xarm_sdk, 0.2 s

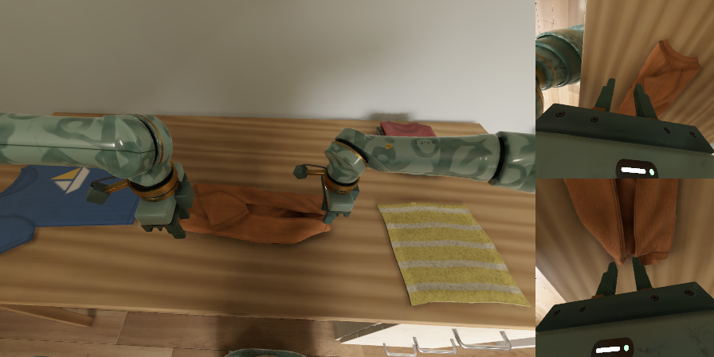R 456 -131 863, -1 1 -100, 100 2 -1, 28. L 359 191 952, -1 0 -100, 100 10 -1, 34. Base. Head 3 50. Camera 148 4 1358, 64 3 -77, 5 -100 0
right.set_servo_cartesian([455.5, -130.5, 863.4, -179.5, -0.3, 91.1])
right.set_gripper_position(213)
left.set_servo_cartesian([359.3, 190.9, 952.3, -179.4, 0.2, 95.5])
left.set_gripper_position(262)
base.move(0.0, 0.0, 0.0)
head.move(3.1, 49.9)

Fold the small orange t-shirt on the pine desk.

right.set_servo_cartesian([455.4, -130.3, 863.1, -179.8, -0.3, 90.4])
left.set_servo_cartesian([359.3, 190.8, 952.3, -179.4, 0.2, 95.5])
base.move(-0.1, 0.0, 0.0)
head.move(3.1, 50.0)
